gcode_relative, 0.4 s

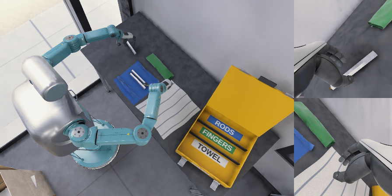R 648 -233 102, 1 0 -100, 99 15 1, 30, tips 15 24 125, 21 69 125, 4 69 125. L 717 260 45, 1 0 -100, -99 15 -1, 41, tips 15 -19 124, 22 -74 125, 4 -74 125. Base. Camera 230 -642 1339, 21 33 -92, 77 -63 -4

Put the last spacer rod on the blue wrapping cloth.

T1 G91 G1 X0.0 Y0.0 Z0.0 A0.0 B0.0 C0.0 S30.4
T2 G91 G1 X-0.1 Y0.0 Z-23.6 A0.3 B0.4 C0.0 S41.0
